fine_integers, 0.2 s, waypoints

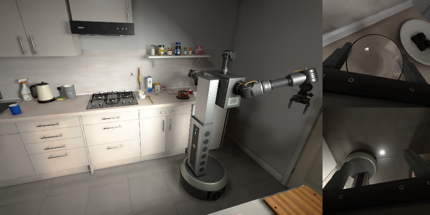R 564 -387 1077, 0 0 -100, 0 -100 0, 110. L 443 927 955, 60 52 -61, 65 -76 0, 99. Base. Camera -975 -1138 1618, 32 86 -40, 94 -34 1
56437,-38677,107716,-31410,5,16,11000,44343,92748,95492,-24133,-8968,-11842,9874,0,0,0

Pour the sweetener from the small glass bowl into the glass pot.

56416,-38630,107731,-31415,5,13,11000,44248,92621,94933,-24193,-8970,-11765,9305,7,-1,4
